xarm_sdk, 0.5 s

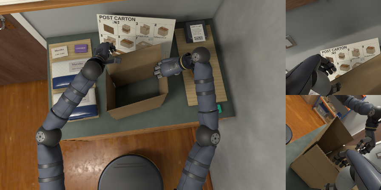R 662 -234 1113, 17 3 -99, -18 98 0, 65, tips 14 7 125, 21 87 126, 5 86 125, -13 84 122, -28 86 110. L 760 7 1135, 16 -34 -93, -98 -16 -11, 32, tips 16 -23 124, 21 -70 125, 5 -69 125, -12 -70 122, -28 -71 109. Base. Camera 352 -105 2034, 23 -1 -97, -4 -100 0
right.set_servo_cartesian([661.8, -233.6, 1113.1, 179.8, 9.9, -169.8])
right.set_gripper_position(572)
right.move_thumb(14.5, 6.7, 124.6)
right.move_index(21.0, 86.9, 125.5)
right.move_middle(4.7, 85.8, 125.3)
right.move_ring(-12.9, 83.7, 122.1)
right.move_little(-28.0, 85.6, 109.7)
left.set_servo_cartesian([760.5, 6.7, 1135.5, -173.1, -21.1, -83.4])
left.set_gripper_position(279)
left.move_thumb(16.1, -23.1, 124.1)
left.move_index(21.0, -70.4, 124.8)
left.move_middle(4.6, -68.9, 125.2)
left.move_ring(-12.2, -69.9, 121.7)
left.move_little(-28.1, -71.1, 109.1)
base.move(0.0, 0.0, 0.0)

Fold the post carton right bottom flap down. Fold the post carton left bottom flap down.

right.set_servo_cartesian([666.7, -229.5, 1118.3, 180.1, 7.0, -172.8])
right.set_gripper_position(850)
right.move_thumb(15.5, -11.4, 123.2)
right.move_index(20.9, 106.0, 123.9)
right.move_middle(3.7, 105.8, 124.9)
right.move_ring(-12.9, 106.4, 121.3)
right.move_little(-27.8, 104.1, 101.7)
left.set_servo_cartesian([726.3, 63.1, 1167.1, -168.1, -11.8, -96.0])
left.set_gripper_position(275)
left.move_thumb(15.6, -23.2, 124.1)
left.move_index(21.0, -70.2, 124.8)
left.move_middle(3.6, -69.7, 125.1)
left.move_ring(-12.2, -70.3, 121.8)
left.move_little(-27.6, -72.8, 109.1)
